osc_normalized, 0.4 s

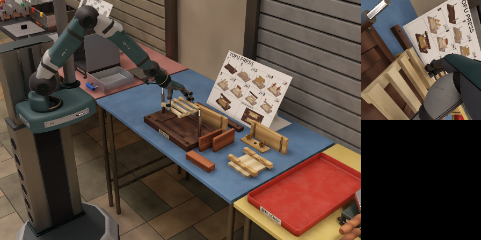R 313 537 951, 34 0 -94, 1 100 1, 96, tips 15 -18 120, 22 111 121, 4 109 124. Base. Camera 1773 -604 1965, -68 53 -51, 62 79 -1

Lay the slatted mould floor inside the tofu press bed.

[-0.005, 0.001, -0.360, -0.002, 0.003, 0.005, -1.00, 0.000, 0.000, 0.000, 0.000, 0.000, 0.000, 0.000, 0.000, 0.000, 0.000, 0.000, 0.000]
